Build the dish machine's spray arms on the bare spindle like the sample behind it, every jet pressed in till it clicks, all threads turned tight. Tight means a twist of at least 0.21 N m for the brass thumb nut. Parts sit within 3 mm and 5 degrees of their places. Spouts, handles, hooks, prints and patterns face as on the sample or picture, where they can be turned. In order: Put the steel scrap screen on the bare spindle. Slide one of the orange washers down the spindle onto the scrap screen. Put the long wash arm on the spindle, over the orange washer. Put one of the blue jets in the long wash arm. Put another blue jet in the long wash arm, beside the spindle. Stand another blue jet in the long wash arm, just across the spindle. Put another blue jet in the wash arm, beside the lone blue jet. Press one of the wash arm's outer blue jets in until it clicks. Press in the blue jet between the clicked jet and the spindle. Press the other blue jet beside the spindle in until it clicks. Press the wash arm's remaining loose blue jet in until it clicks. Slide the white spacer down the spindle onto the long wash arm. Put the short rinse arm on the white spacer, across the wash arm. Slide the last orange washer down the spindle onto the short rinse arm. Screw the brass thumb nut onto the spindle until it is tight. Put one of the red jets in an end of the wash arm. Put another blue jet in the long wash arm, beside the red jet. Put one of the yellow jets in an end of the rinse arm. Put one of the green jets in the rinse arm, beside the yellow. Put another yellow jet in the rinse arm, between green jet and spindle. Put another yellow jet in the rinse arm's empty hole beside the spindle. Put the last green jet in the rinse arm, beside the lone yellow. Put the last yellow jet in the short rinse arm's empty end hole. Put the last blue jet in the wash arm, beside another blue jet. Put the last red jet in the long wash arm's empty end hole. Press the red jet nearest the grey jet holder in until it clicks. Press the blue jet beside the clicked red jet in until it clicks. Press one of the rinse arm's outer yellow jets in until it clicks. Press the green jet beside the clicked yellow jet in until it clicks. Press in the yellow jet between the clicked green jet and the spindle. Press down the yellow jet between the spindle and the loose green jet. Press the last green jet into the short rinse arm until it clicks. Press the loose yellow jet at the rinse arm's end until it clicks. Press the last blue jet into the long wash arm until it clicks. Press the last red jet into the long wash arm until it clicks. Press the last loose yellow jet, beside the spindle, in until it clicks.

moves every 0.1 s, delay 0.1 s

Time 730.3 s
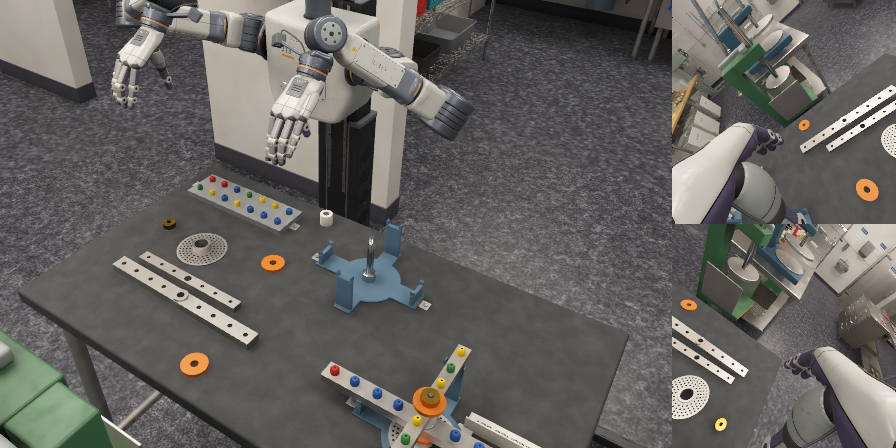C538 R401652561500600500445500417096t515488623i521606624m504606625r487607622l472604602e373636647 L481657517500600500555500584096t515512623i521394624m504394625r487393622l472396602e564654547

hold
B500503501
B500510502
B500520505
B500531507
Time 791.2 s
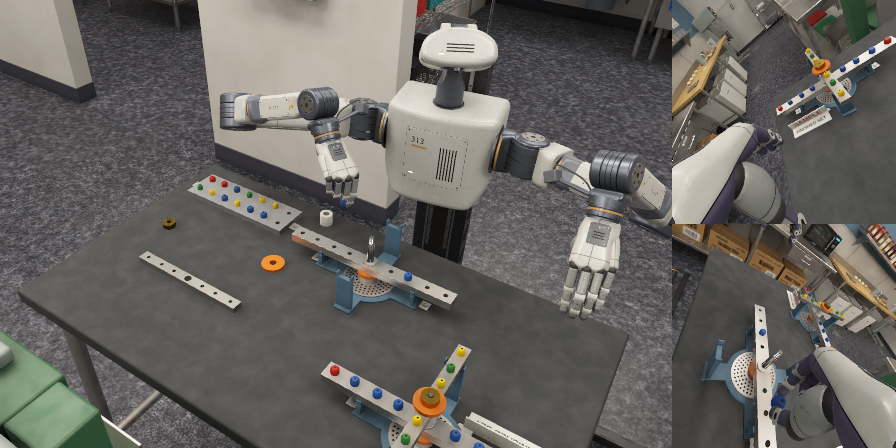C538 R512701531501600499545498411005t515533624i515561625m507545565r490543557l478541552e442686606 L613692451500600500541500591096t515512623i521394624m504394625r487393622l472396602e678692511

R541502457e526488447
R540509459e526495452
R539517461e526500456
R534529466e523508463
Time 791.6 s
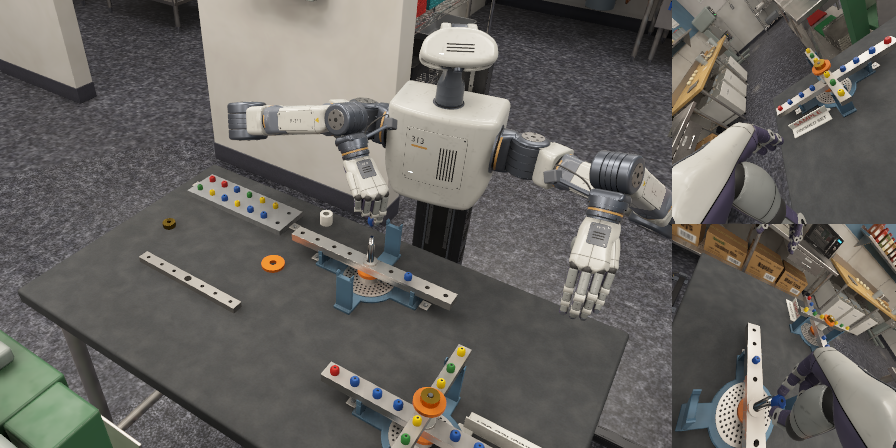C538 R527703514501600499545499411005t515533624i515561625m507545565r490543557l478541552e450681585 L613692451500600500541500591096t515512623i521394624m504394625r487393622l472396602e678692511

R527540472e517515472
R518545481e510519482
R510542489
R504530496
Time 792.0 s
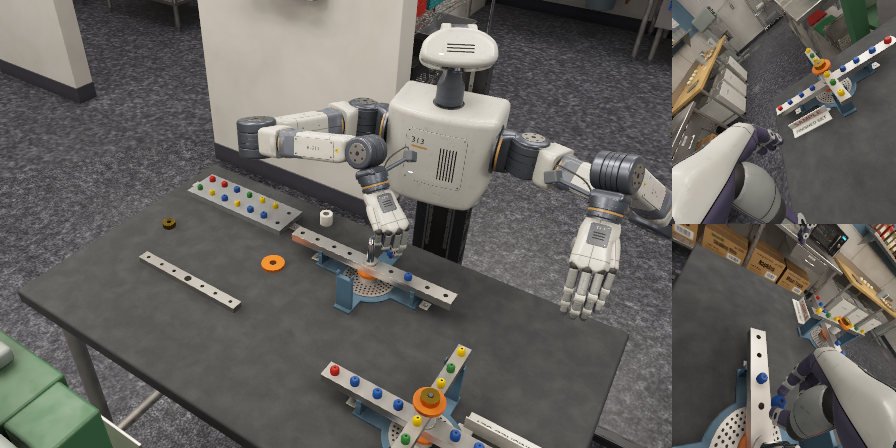C538 R536717504501600499545499410005t515533624i515561625m507545565r490543557l478541552e457685573 L613692451500600500541500591096t515512623i521394624m504394625r487393622l472396602e678692511

R501516500
hold
hold
R500500500
hold
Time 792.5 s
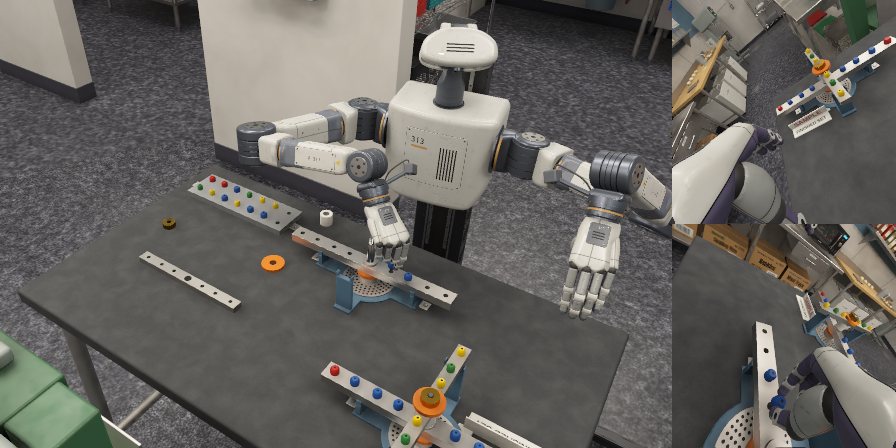C538 R537723504501600498545498411005t515533624i515561625m507545565r490543557l478541552e457689572 L613692451500600500541500591096t515512623i521394624m504394625r487393622l472396602e678692511

R500503501
R500505501
R500509501
R500510500
R500508500
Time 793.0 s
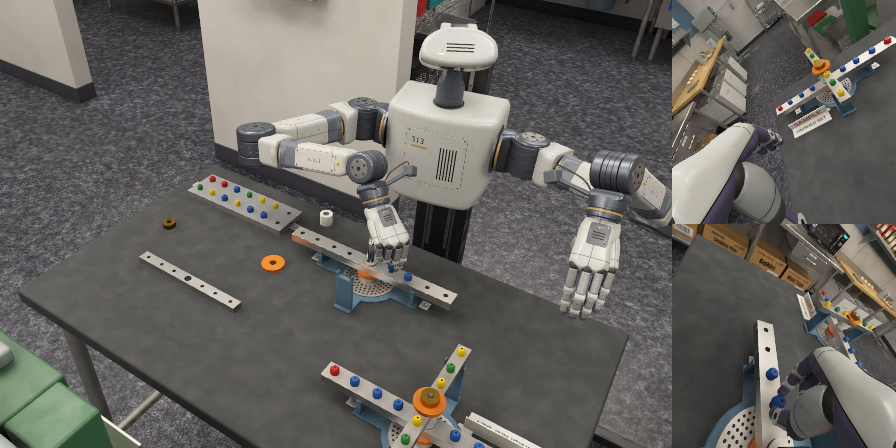C538 R537725504501600498545498411005t515533624i515561625m507545565r490543557l478541552e457690572 L613692451500600500541500591096t515512623i521394624m504394625r487393622l472396602e678692511

hold
hold
hold
Rt501503499i501497499
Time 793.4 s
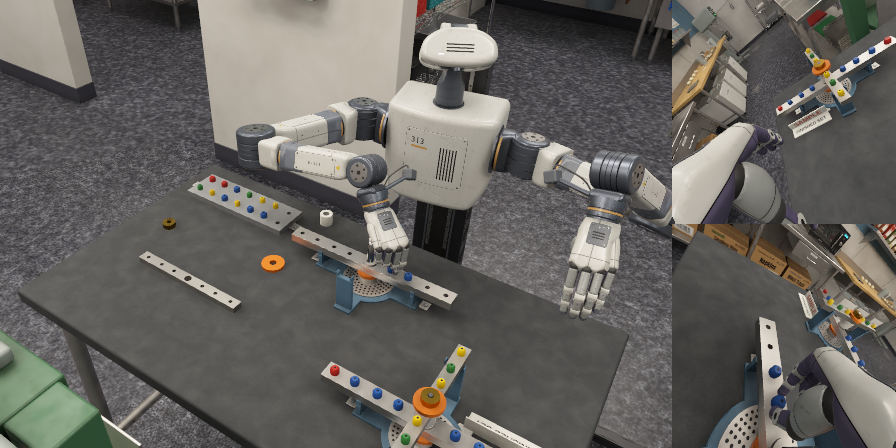C538 R537727504501600498545498411005t515533624i515561625m507545565r490543557l478541552e457691572 L613692451500600500541500591096t515512623i521394624m504394625r487393622l472396602e678692511

R500499500t501500500i500499500
R500497500t500498500i500502500
R500494500t500496500i500504500
R500485500t500492500i500508500m500500502r500500502l500500502
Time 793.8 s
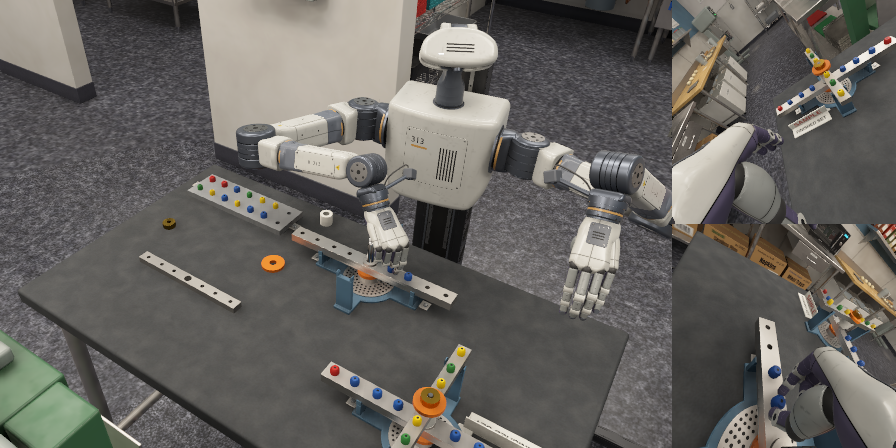C538 R537726504501600498545498411008t515531624i515563625m507545565r490543557l478541552e457691572 L613692451500600500541500591096t515512623i521394624m504394625r487393622l472396602e678692511

R499473501t500493500m500499505r500498504l501498503
R496458504m499500504r500499504l501498505
R491448508m499500506r500498506l500500503e499474508
R480447515500501500500m500500502l500500503e492474518
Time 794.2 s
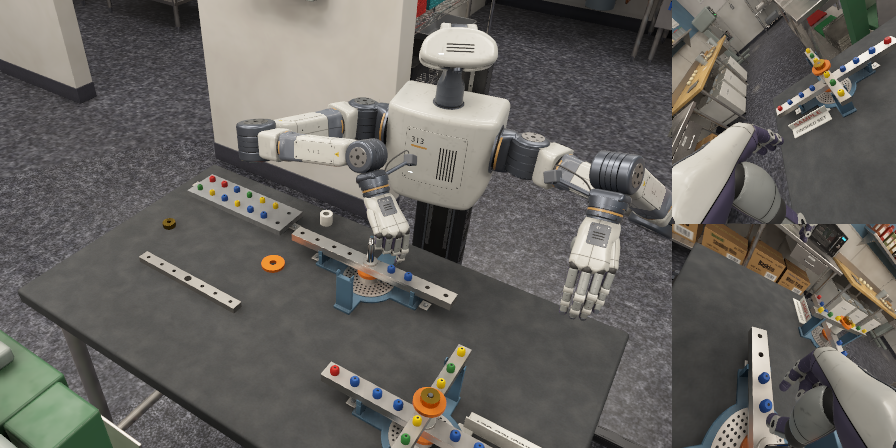C538 R536715505501600498545498411018t515524624i515570626m506544569r490541561l479539556e457687572 L613692451500600500541500591096t515512623i521394624m504394625r487393622l472396602e678692511

R470454523m500500502e484481528
R459467530500502500500m500500502r500500502l500500502e477490538
R454480535501503500500l500500502
R451493537501503500500m500500502
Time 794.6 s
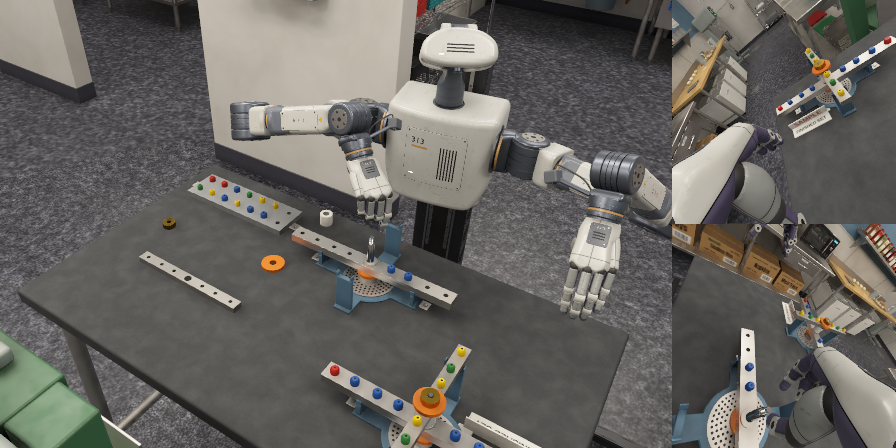C538 R524699514501600498543498410019t515523624i516570626m506544572r490540566l478540558e452680582 L613692451500600500541500591096t515512623i521394624m504394625r487393622l472396602e678692511

R450502538501503500500m500500502
R449510538500502500500
R450515538500502500500
R452518537500502500500
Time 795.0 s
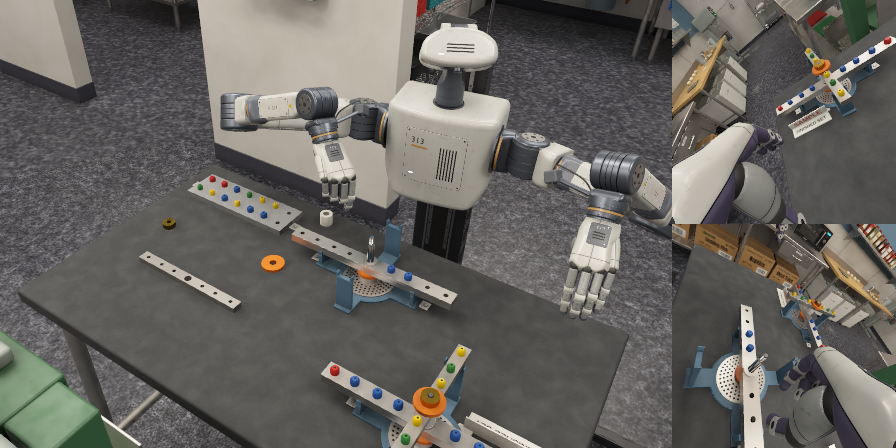C538 R506700529501600498540498408018t515523624i516570626m506544574r490540566l478540559e443684602 L613692451500600500541500591096t515512623i521394624m504394625r487393622l472396602e678692511

R453521536501503500500e490517565
R454523535501503500500
R454526535
R455527535500502500500
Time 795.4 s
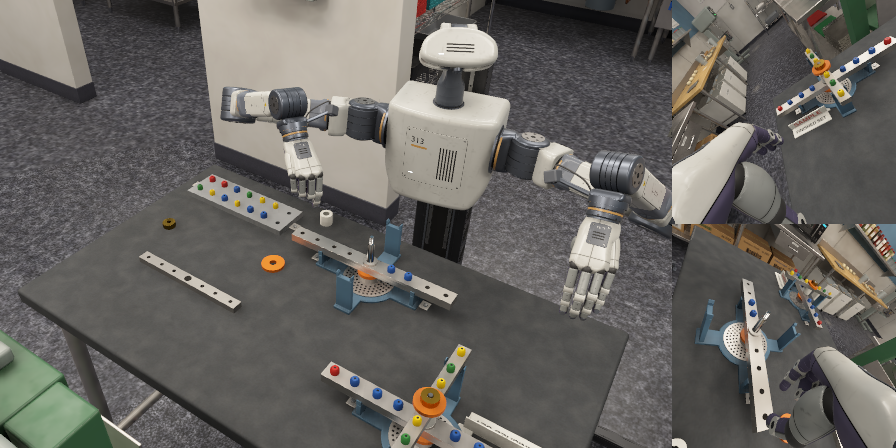C538 R489708543501600498536498407018t515523624i516570626m506544574r490540566l478540559e439692627 L613692451500600500541500591096t515512623i521394624m504394625r487393622l472396602e678692511

R454529534500503500500
R456531533
R457533532501502501500
R458535532501502501500
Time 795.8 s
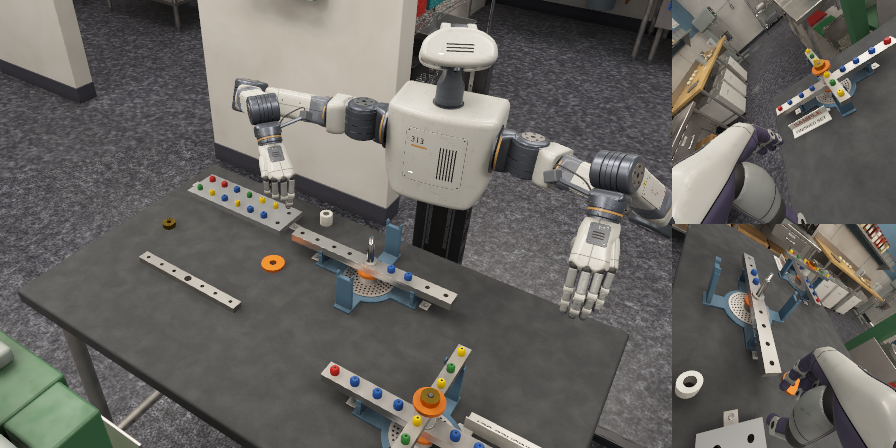C538 R472719556501600498534497406018t515523624i516570626m506544574r490540566l478540559e443697652 L613692451500600500541500591096t515512623i521394624m504394625r487393622l472396602e678692511

R461536529500503500500
R472534521500502500500e516501532
R484530513e510501518
R494519504e504501508
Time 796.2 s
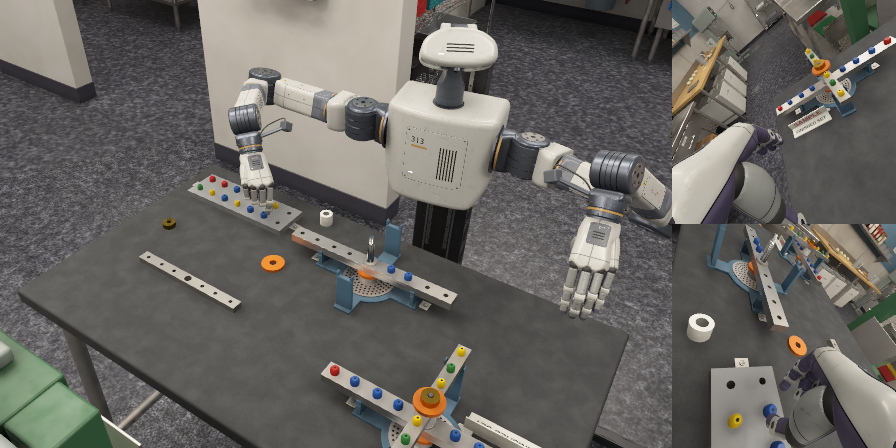C538 R460732567501600498531498405018t515523624i516570626m506544574r490540566l478540559e451697670 L613692451500600500541500591096t515512623i521394624m504394625r487393622l472396602e678692511

R498509501e501501503
hold
hold
hold
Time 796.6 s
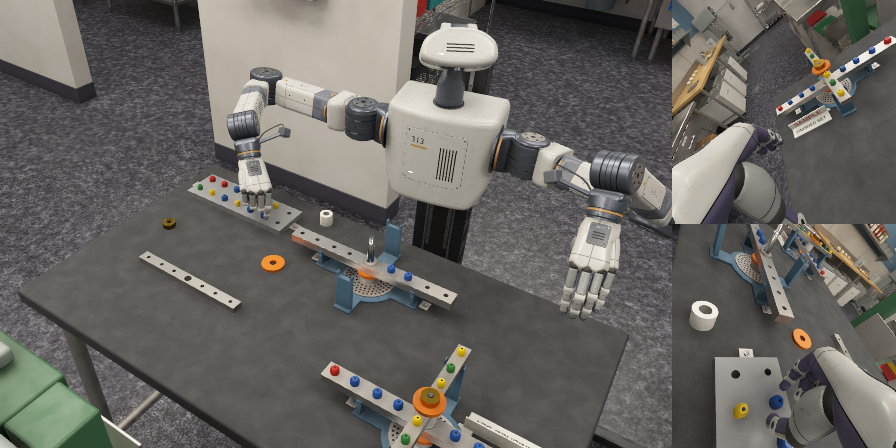C538 R459736568501600498531498405018t515523624i516570626m506544574r490540566l478540559e452698671 L613692451500600500541500591096t515512623i521394624m504394625r487393622l472396602e678692511

R500504499t500505500i500494500
R500507498
R501507498t500505500i500494500
Rt500504500i500494500
Rt500505500i500494500
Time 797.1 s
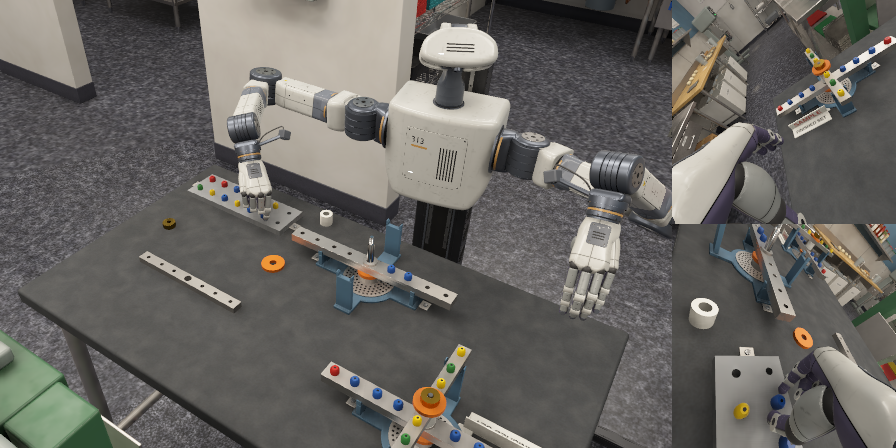C538 R459737567501600499531498405012t515527624i516565626m506544574r490540566l478540559e452698671 L613692451500600500541500591096t515512623i521394624m504394625r487393622l472396602e678692511

Ri500494500
Rt500506500i500494500
Rt500506500i500499500
Rt500504499i501496499
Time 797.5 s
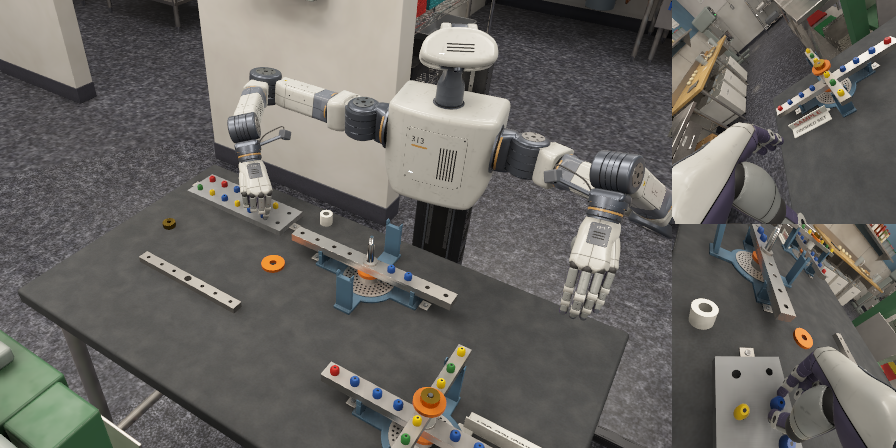C538 R459737567500600499531499405007t515529625i515560626m506544574r490540566l478540559e452698671 L613692451500600500541500591096t515512623i521394624m504394625r487393622l472396602e678692511

R499502500t501508498i502491497m500500499r500500499l501500499
R499501499t501512496i502486495m500500497r500500497l501500497
R499500499t501511497i502488496
R500498500i501490497m500500497r500500497
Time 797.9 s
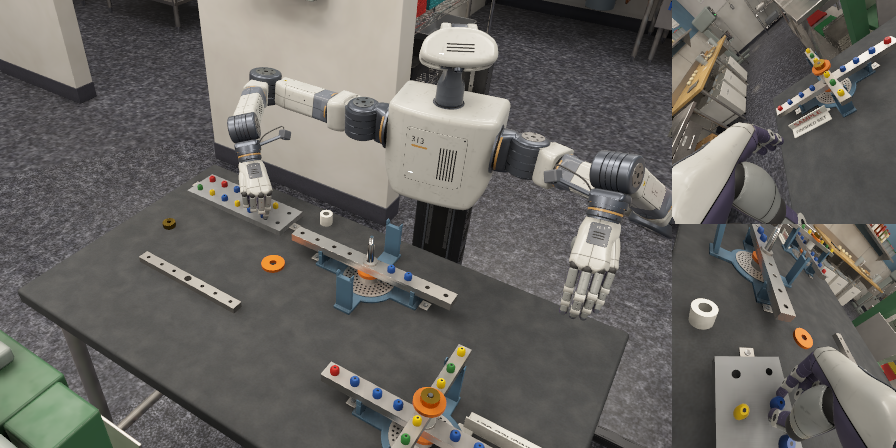C538 R459737567501600499531499405006t515530625i516559626m506544573r490540565l479540558e452698671 L613692451500600500541500591096t515512623i521394624m504394625r487393622l472396602e678692511

R500492500t501509497m500500497r500500497l500500498
R500482500m500500497l500500498
R505475495500502500500m500500497r500500497l500500498
R515474487500506500500i501491497m500500497r500500497l500501498
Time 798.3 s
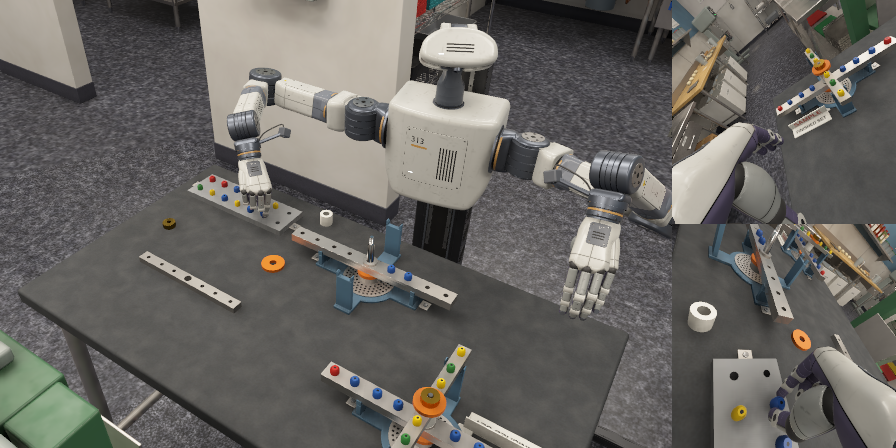C538 R459735567501600499531498405006t515530624i516558626m506544570r490540561l479540555e452698670 L613692451500600500541500591096t515512623i521394624m504394625r487393622l472396602e678692511

R529478477500511500500t500509498m500500497l500501498
R540482468500515500500
R547485462500517500500m500500497r499501499l500501498
R549487460500519500500
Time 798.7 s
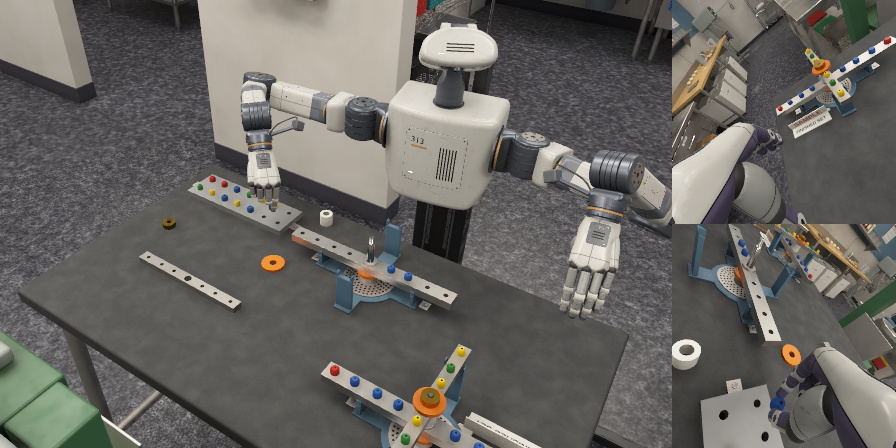C538 R467726559500600499520498402006t515530624i516558626m506544566r491540559l479541553e447698662 L613692451500600500541500591096t515512623i521394624m504394625r487393622l472396602e678692511

R550489459500519500500
R550490459500520500500t501509498i501492497r500501499e488491412
R550492459499519500500e498487407
R551493459499520500500e508483404
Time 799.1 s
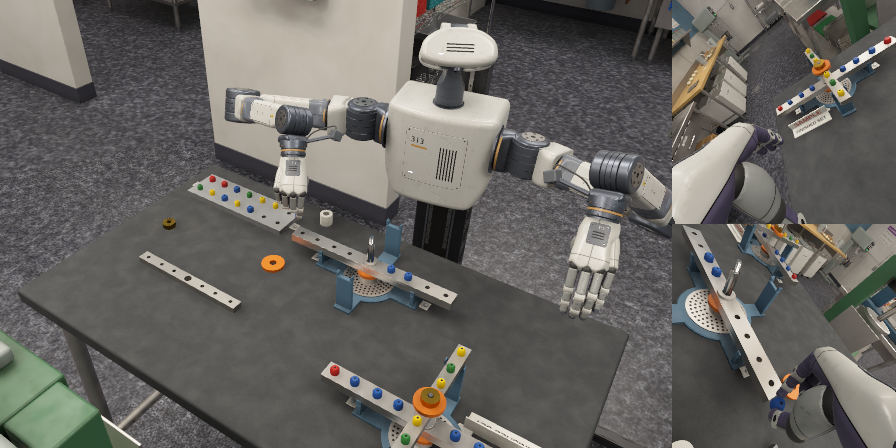C538 R485721544500600499496499400006t515530624i516558626m506545564r490541558l478541552e439696633 L613692451500600500541500591096t515512623i521394624m504394625r487393622l472396602e678692511

R550496459500519499500e518484406
R551498458500520499500r500501500e528483407
R545504463500517500500e531488422
R536511472500514500500e528494442
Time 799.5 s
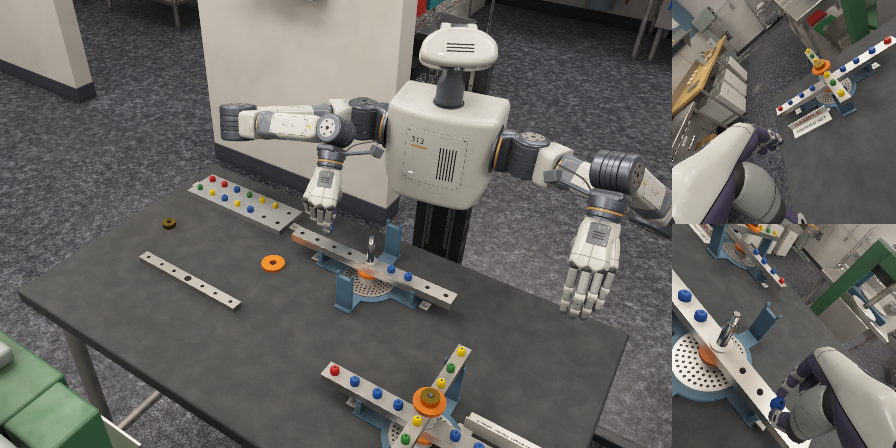C538 R503719527500600498471498404006t515530624i516558626m507545564r490542557l478541552e443690598 L613692451500600500541500591096t515512623i521394624m504394625r487393622l472396602e678692511

R522512483500509500500
R510508493
R503503498
hold
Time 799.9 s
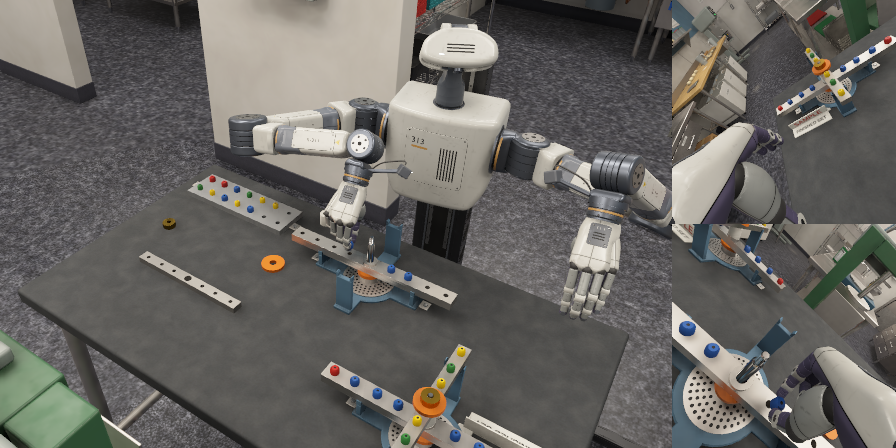C538 R513723519499600499458498409006t515530624i516558626m507545564r490542557l478541552e451689581 L613692451500600500541500591096t515512623i521394624m504394625r487393622l472396602e678692511

hold
R501500499
R502501498
R502502498
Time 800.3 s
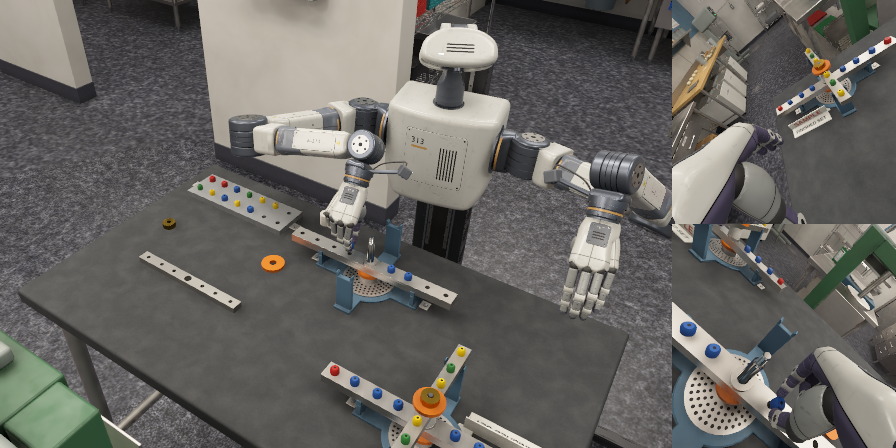C538 R514723519499600499458498409006t515530624i516558626m507545564r490542557l478541552e451689581 L613692451500600500541500591096t515512623i521394624m504394625r487393622l472396602e678692511

R501505499
R500508500
R500510501
R500507500
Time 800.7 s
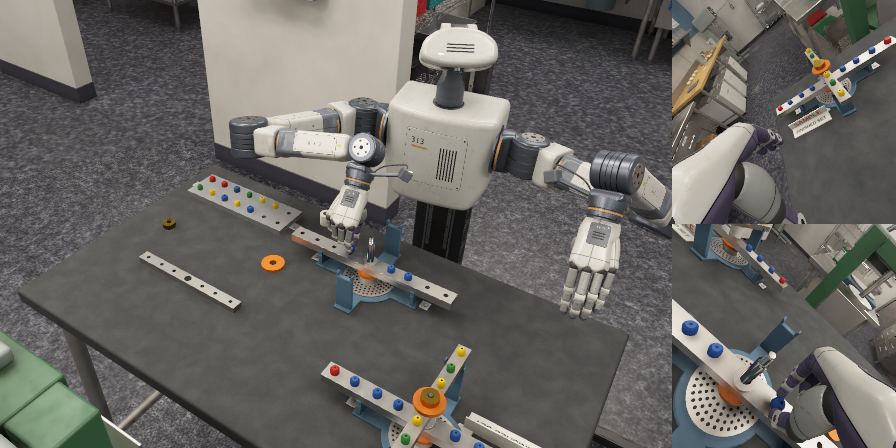C538 R514725518499600498458498409006t515530624i516558626m507545564r490542557l478541552e451690580 L613692451500600500541500591096t515512623i521394624m504394625r487393622l472396602e678692511

hold
R500503500
hold
hold
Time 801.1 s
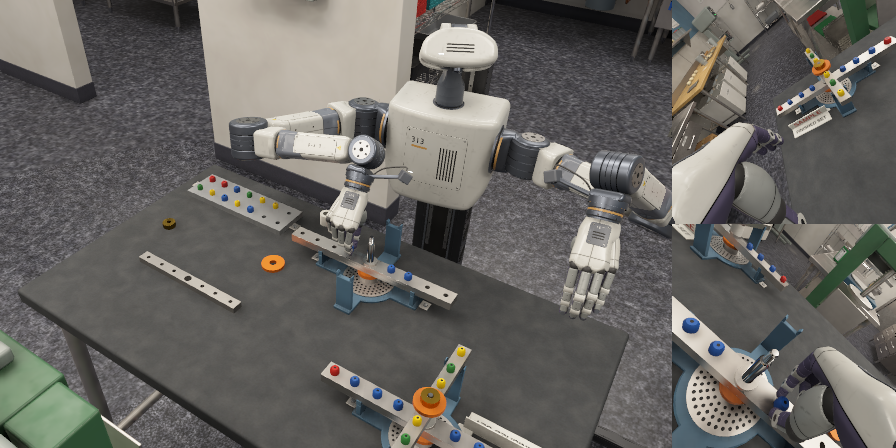C538 R514726519499600498458498409005t515531624i516558625m507544564r490542557l478541552e451690580 L613692451500600500541500591096t515512623i521394624m504394625r487393622l472396602e678692511

R499494500
R499488500
R500488500t502507498i501494498l500500501
R501493500t502505499i501496499m500500502r500500501
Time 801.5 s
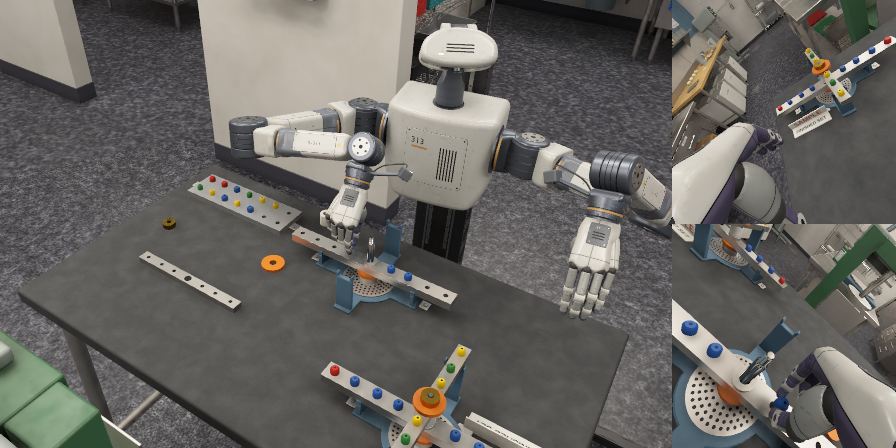C538 R514724519499600499458498409005t515531624i516558625m507544564r490542557l478541552e451690580 L613692451500600500541500591096t515512623i521394624m504394625r487393622l472396602e678692511

Rr500499502l501499502
Rm500499503l501499502
Rt500505499i500495499r500499502
hold
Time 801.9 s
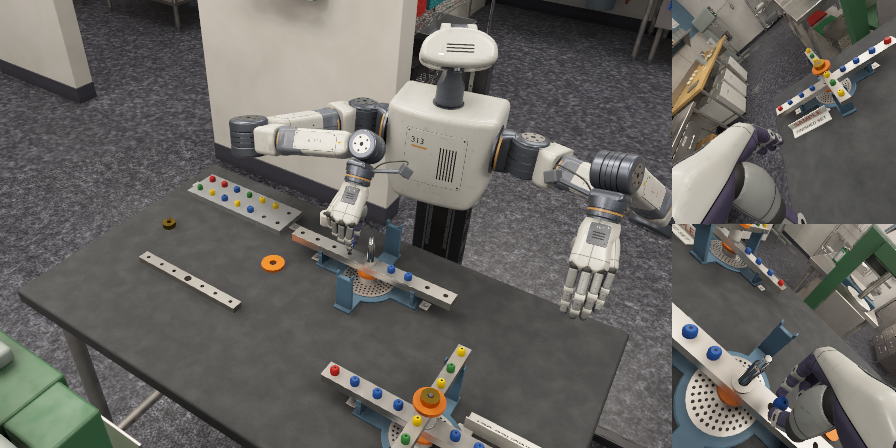C538 R514723519499600499458498409005t516530625i516559626m507544567r490542559l479540554e452689580 L613692451500600500541500591096t515512623i521394624m504394625r487393622l472396602e678692511

R502501499
R502503498
R502507498
R501510499
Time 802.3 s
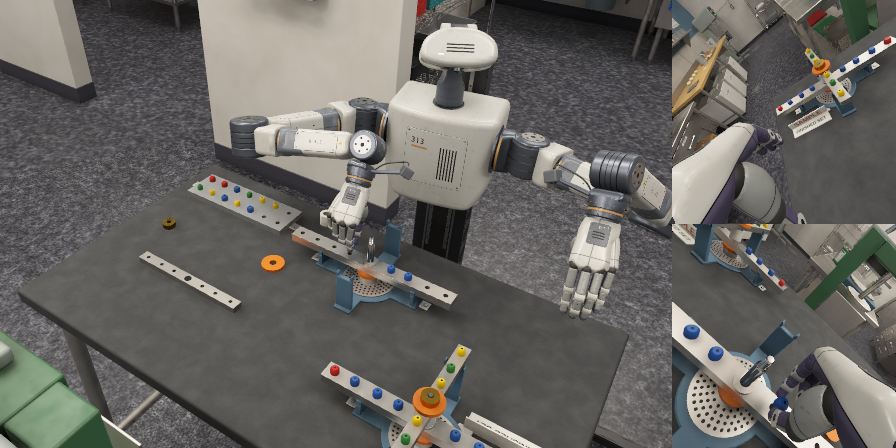C538 R515723518499600499458498409005t516530625i516558626m507543567r490541560l479540554e452689579 L613692451500600500541500591096t515512623i521394624m504394625r487393622l472396602e678692511

R500512500
R500510500
hold
Rt500504499i501496499m500500501l500500501
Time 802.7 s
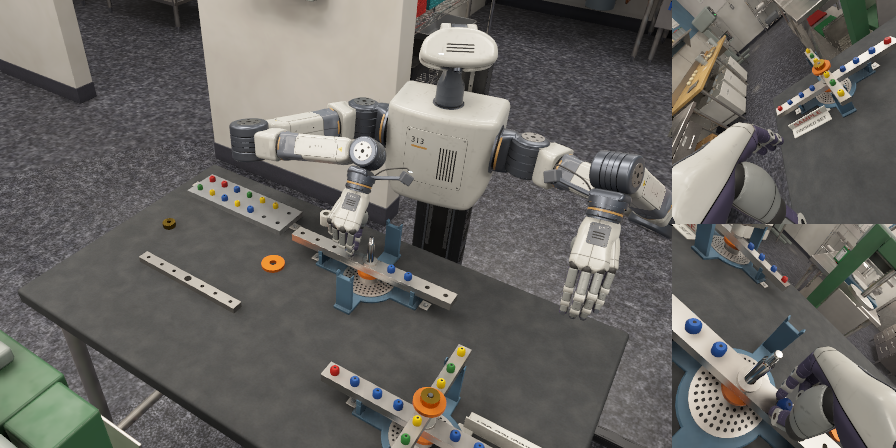C538 R515727518499600498458498409002t516532624i516556626m507543567r490541560l479540554e452691579 L613692451500600500541500591096t515512623i521394624m504394625r487393622l472396602e678692511

hold
Ri501495499
R499500500t500505499i501494498
R499493500t500506499i501493498m500501499r500501499l500500499
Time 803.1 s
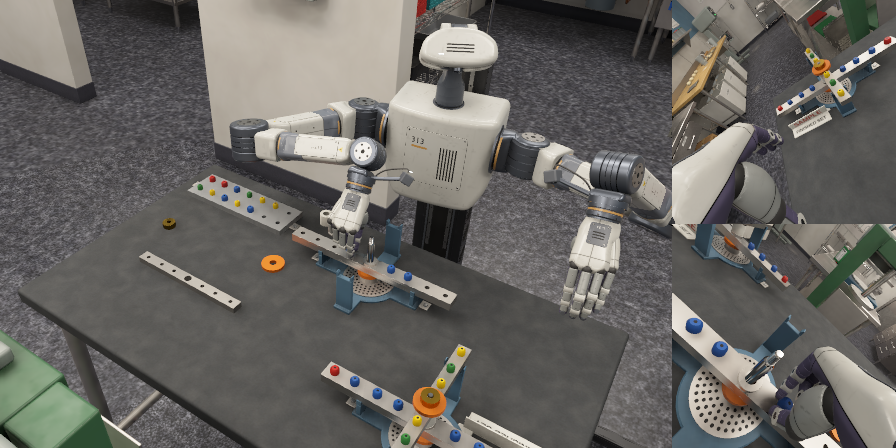C538 R515727518499600498458498409002t516533624i516556626m507543568r490541560l478540555e452691579 L613692451500600500541500591096t515512623i521394624m504394625r487393622l472396602e678692511

R499487500t500507498m500501498r500501498l500500498
R500487500i500495499
Rt500502500
Rt499500501i500500501m500499508r500498507l501499506
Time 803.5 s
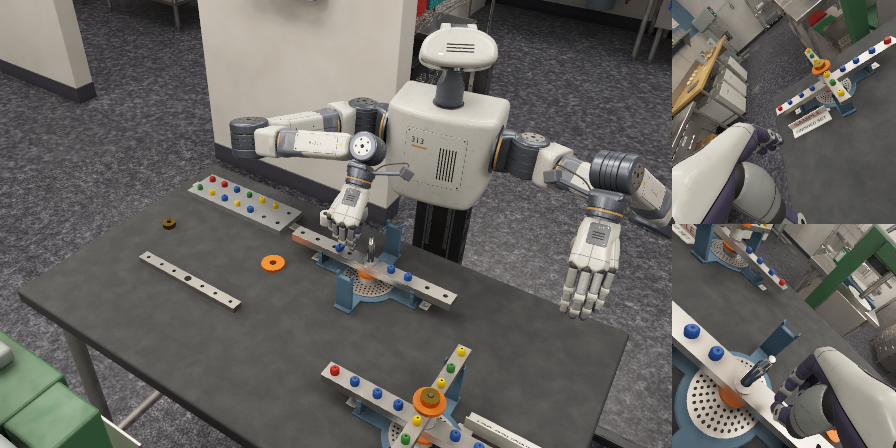C538 R515723518499600499458498409000t516538623i517551624m507544566r490542559l478540553e452689579 L613692451500600500541500591096t515512623i521394624m504394625r487393622l472396602e678692511

hold
Rt499502501
Rt500504501i500499500
R500496501499498500500t500489500i498515500
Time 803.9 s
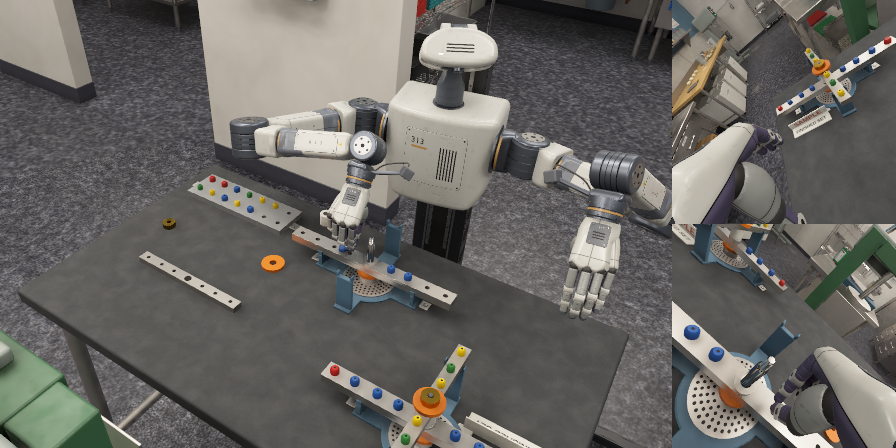C538 R515723518499600499458498409000t515538624i517551626m507543574r490540566l479539559e452689579 L613692451500600500541500591096t515512623i521394624m504394625r487393622l472396602e678692511

R500489501498496501500t500482500i498522500
R499485501496491502500e495492510
R499487501495485503500
R499492502493481503500
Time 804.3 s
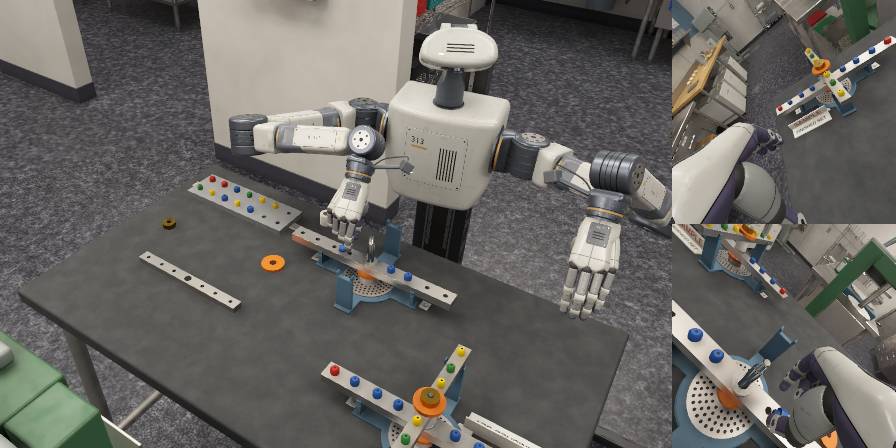C538 R515719518498600495465495407020t515522625i515572626m507543574r490540566l479539559e452688581 L613692451500600500541500591096t515512623i521394624m504394625r487393622l472396602e678692511

R498496502493480503500
R498497502492479504500
R498498502492479504500
R499498503492479504500
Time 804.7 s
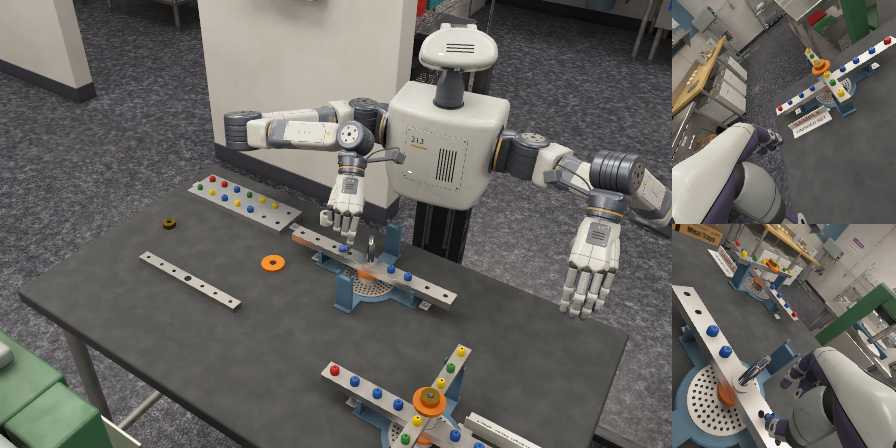C538 R514717518495599485491485402023t515520625i515574626m507543574r490540566l479539559e447690588 L613692451500600500541500591096t515512623i521394624m504394625r487393622l472396602e678692511

R498499502492480503500
R498499502492480503500
R497500502493480503500
R498499502493479504500e491507526
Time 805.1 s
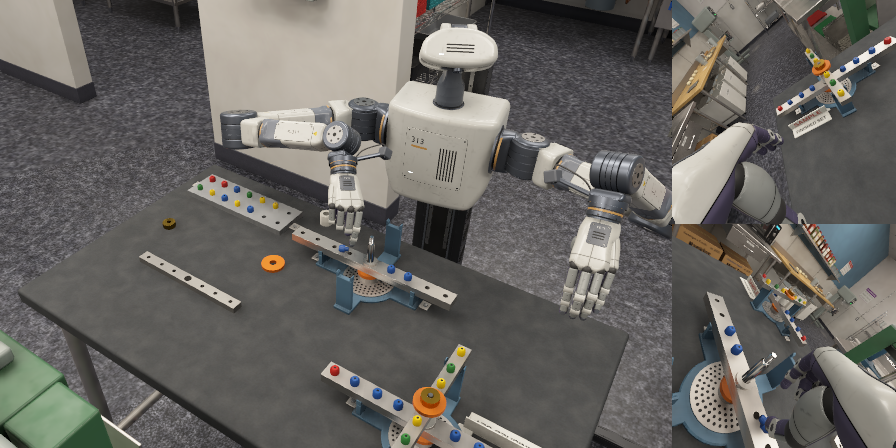C538 R513717519495596474518475405023t515520625i515574626m507543574r490540566l479539559e443694598 L613692451500600500541500591096t515512623i521394624m504394625r487393622l472396602e678692511

R498499502492479504500
R498500502492479504500
R497500502492480503500
R497500502492480503500
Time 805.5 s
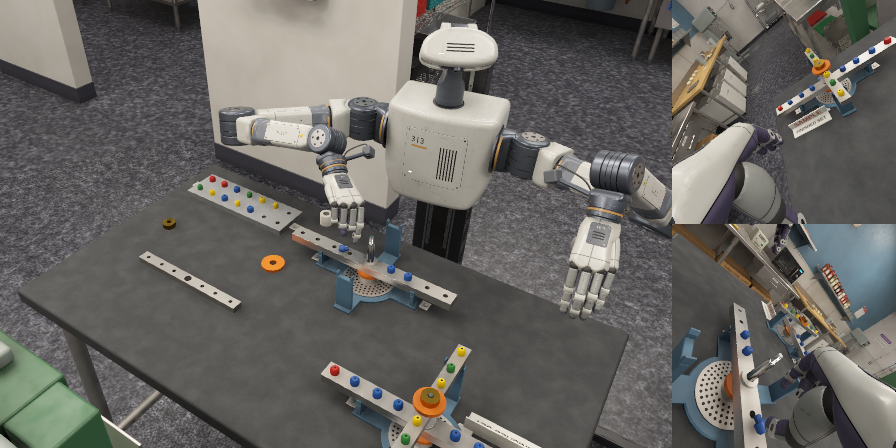C538 R513717519498593464545468416023t515520625i515574626m507543574r490540566l479539559e440697607 L613692451500600500541500591096t515512623i521394624m504394625r487393622l472396602e678692511

R497500502492480504500
R497501502493479504500
R497500501493479504500
R497501501493480504500
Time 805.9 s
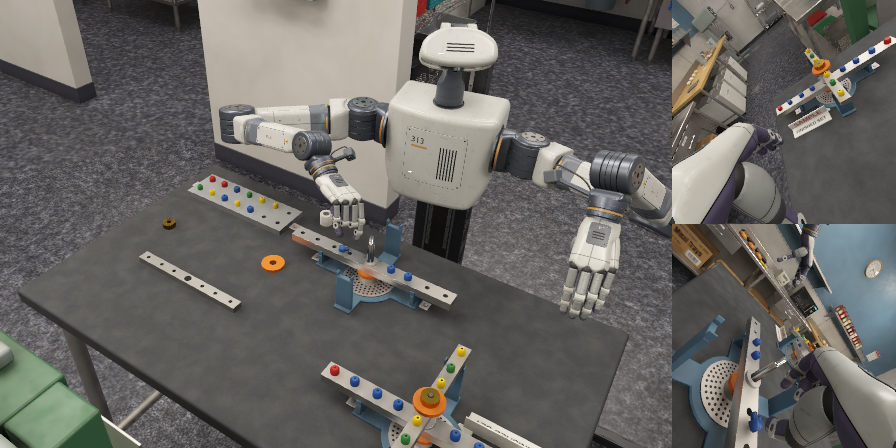C538 R512717520505590456566464434023t515520625i515574626m507543574r490540566l479539559e439699615 L613692451500600500541500591096t515512623i521394624m504394625r487393622l472396602e678692511

R497501501492480504500
R497501501492479504500
R497501501492479504500
R497501501492479504500
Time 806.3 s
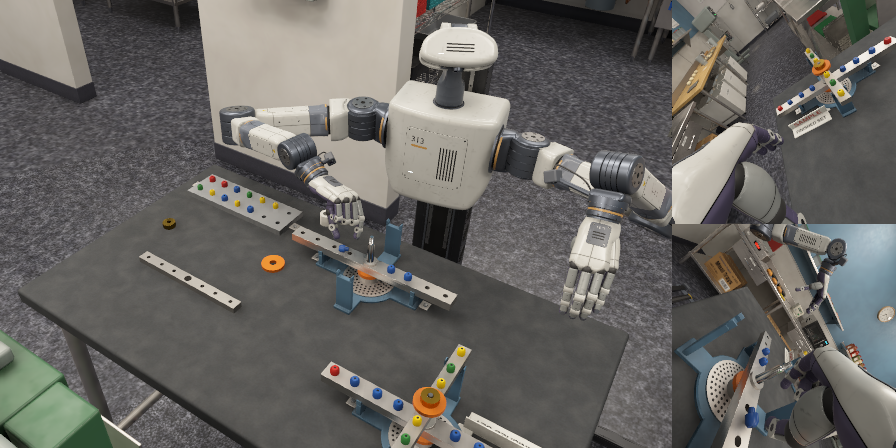C538 R511716520513585449583463458023t515520625i515574626m507543574r490540566l479539559e439702618 L613692451500600500541500591096t515512623i521394624m504394625r487393622l472396602e678692511

R497501501492479504500e501508496
R497501501492479504500
R497501501492479504500
R497502501492479504500
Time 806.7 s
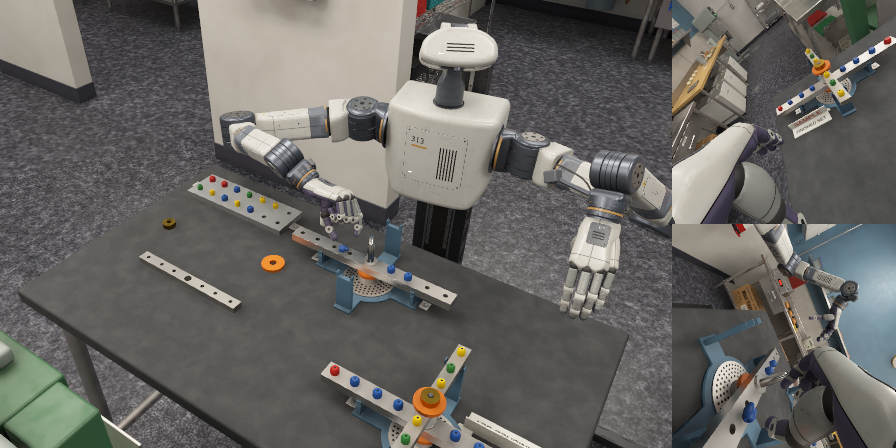C538 R510717520522581446592465485023t515520625i515574626m507543574r490540566l479539559e439705617 L613692451500600500541500591096t515512623i521394624m504394625r487393622l472396602e678692511

R497502500493479504500
R497502500493479504500
R497501500493479504500
R497501500492480504500
